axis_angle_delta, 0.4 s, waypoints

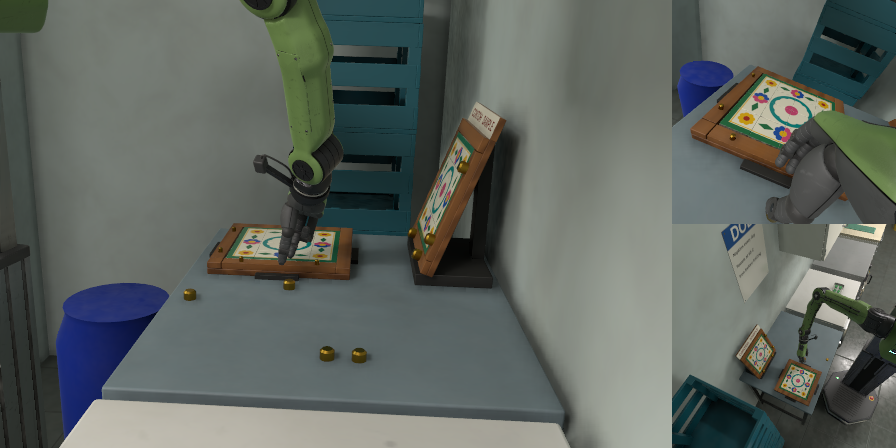R 197 -447 901, -8 23 -97, 99 12 -5, 35, tips 15 22 124, 23 72 126, 7 72 125, -10 40 66. Base. Camera -906 -763 1283, 94 19 -27, 21 -98 3

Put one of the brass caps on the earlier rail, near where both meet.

position: 0.0 0.0 0.0; rotation: -0.71 -0.34 -0.62 1.0; gripper: 3.5; thumb: 0.0 0.0 0.0; index: -0.1 0.0 0.0; middle: 0.0 0.0 0.0; ring: 0.0 0.0 0.0
base: 0.0 0.0 -6.1
